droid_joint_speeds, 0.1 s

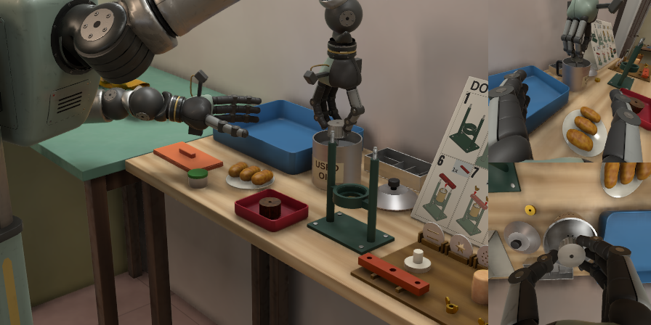R joints -46 137 27 93 -58 29 55, 555 -407 993, 0 2 -100, 24 97 2, 38, tips 0 -26 145, 23 19 145, 0 30 147, -23 22 146. L joints 29 19 -61 107 -12 -16 126, 497 -211 976, 41 -90 -13, -91 -41 -1, 126, tips 0 76 144, 23 -74 146, 0 -74 147, -23 -75 146. Torso joints 733. Base. Camera -899 -1193 1584, 75 54 -38, 57 -82 -2

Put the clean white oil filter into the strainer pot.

[-0.05, 0.00, 0.00, -0.01, 0.04, -0.03, 0.01, 0.82, 0.000, 0.000, 0.000, 0.000, 0.000, 0.000, 0.000, 0.000, 0.000, 0.000, 0.000, 0.000, 0.00, 0.00, 0.00, 0.00, 0.00, 0.00, 0.00, 0.00, 0.000, 0.000, 0.000, 0.000, 0.000, 0.000, 0.000, 0.000, 0.000, 0.000, 0.000, 0.000, 0.000, 0.000, 0.000, 0.00]
